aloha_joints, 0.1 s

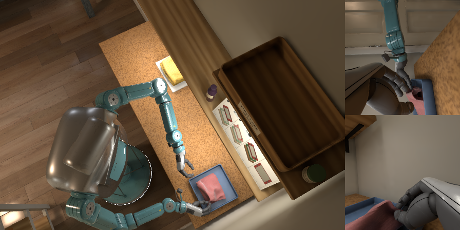R joints 27 17 -41 78 -50 -31 130, 627 -124 42, 67 48 -56, 73 -57 38, 0, tips 16 42 122, 21 56 124, 4 57 124. L joints 55 40 -84 102 -3 -10 8, 509 29 78, 75 -26 -61, 10 96 -28, 23, tips 15 -28 124, 21 -66 125, 4 -66 125. Torso joints 325. Base. Camera 449 -173 1698, -6 30 -95, 98 17 -1
[0.956, 0.698, -1.465, 1.782, -0.050, -0.180, 0.140, 0.24, 0.015, -0.028, 0.124, 0.021, -0.066, 0.125, 0.004, -0.066, 0.125, 0.468, 0.293, -0.712, 1.354, -0.878, -0.544, 2.274, 0.00, 0.016, 0.042, 0.122, 0.021, 0.056, 0.124, 0.004, 0.057, 0.124, 0.325, 0.000, 0.000, 0.000]

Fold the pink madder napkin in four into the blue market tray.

[0.853, 0.708, -1.354, 1.810, -0.072, -0.194, 0.173, 0.25, 0.015, -0.028, 0.124, 0.021, -0.066, 0.125, 0.004, -0.067, 0.125, 0.467, 0.293, -0.712, 1.354, -0.878, -0.544, 2.274, 0.14, 0.015, 0.032, 0.124, 0.021, 0.062, 0.125, 0.004, 0.062, 0.125, 0.325, 0.000, 0.000, 0.000]
